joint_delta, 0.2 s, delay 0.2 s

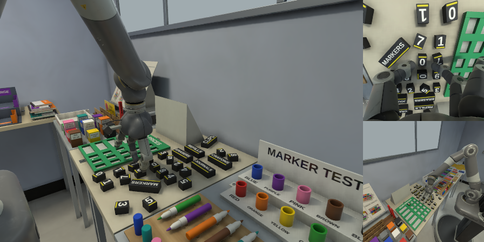R joints 16 22 35 124 -25 42 -64, 478 133 906, 2 8 -100, 16 98 8, 38, tips 0 -32 176, 30 124 157, 0 30 178, -30 124 157. Torso joints 728. Base. Camera 152 -437 1253, 64 70 -32, 73 -68 -3

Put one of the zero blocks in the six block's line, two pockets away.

R497502497501497500504500t500500500i500500500m500500500r500500500 B500500500
